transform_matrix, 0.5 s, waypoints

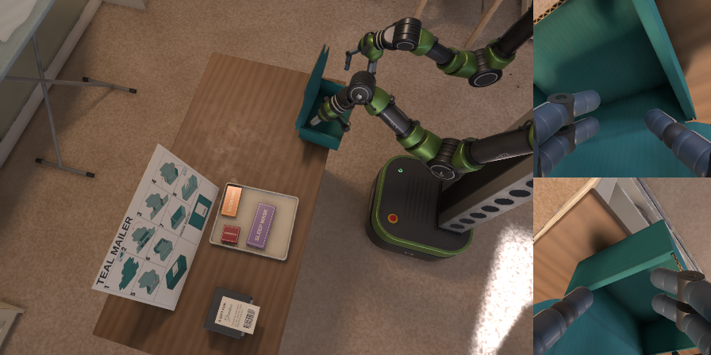R 541 -115 130, 27 24 -93, -83 56 -9, 45, tips 0 -32 145, 12 30 146, -12 31 147. L 608 84 115, 18 -30 -94, 66 75 -11, 34, tips 0 26 145, 12 -25 147, -12 -25 147. Base. Camera 602 766 1197, 11 -36 -93, -96 -27 -1
right matrix: -0.496 -0.826 0.266 0.541 -0.795 0.556 0.245 -0.115 -0.350 -0.090 -0.932 0.130; gripper: 0.045; thumb: 0.000 -0.032 0.145; index: 0.012 0.030 0.146; middle: -0.012 0.031 0.147
left matrix: -0.733 0.657 0.178 0.608 0.595 0.745 -0.300 0.084 -0.330 -0.114 -0.937 0.115; gripper: 0.034; thumb: 0.000 0.026 0.145; index: 0.012 -0.025 0.147; middle: -0.012 -0.025 0.147
base: 0.000 0.000 0.000

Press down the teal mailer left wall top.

right matrix: -0.280 -0.917 0.284 0.530 -0.917 0.343 0.204 -0.120 -0.284 -0.203 -0.937 0.132; gripper: 0.044; thumb: 0.000 -0.031 0.145; middle: -0.012 0.030 0.147
left matrix: -0.944 0.150 0.295 0.621 0.121 0.986 -0.114 0.149 -0.308 -0.072 -0.949 0.100; gripper: 0.035; index: 0.012 -0.026 0.147
